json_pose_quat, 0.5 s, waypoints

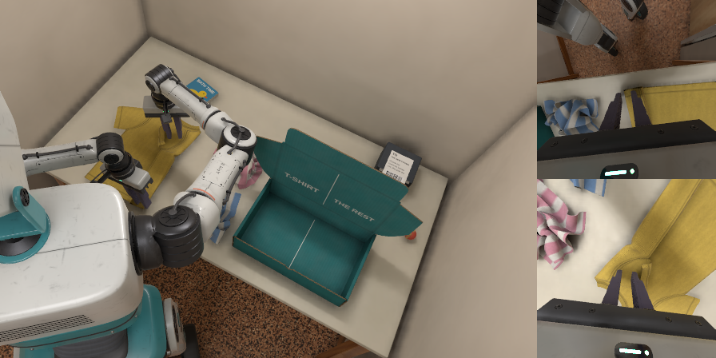R 543 -265 36, -1 -6 -100, 18 98 -6, 22. L 327 -144 30, -11 -13 -98, 64 75 -17, 22. Base. Camera -235 -266 1179, 44 -20 -88, -23 -97 11
{"right": {"position": [0.543, -0.265, 0.036], "rotation": [0.004, -0.089, -0.996, 0.031], "gripper": 0.022}, "left": {"position": [0.327, -0.144, 0.030], "rotation": [0.030, -0.342, -0.936, 0.081], "gripper": 0.022}, "base": [0.000, 0.000, 0.000]}

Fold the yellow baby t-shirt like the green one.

{"right": {"position": [0.547, -0.223, 0.020], "rotation": [0.003, -0.089, -0.996, 0.026]}, "left": {"position": [0.351, -0.117, 0.019], "rotation": [0.005, -0.343, -0.939, 0.011]}}
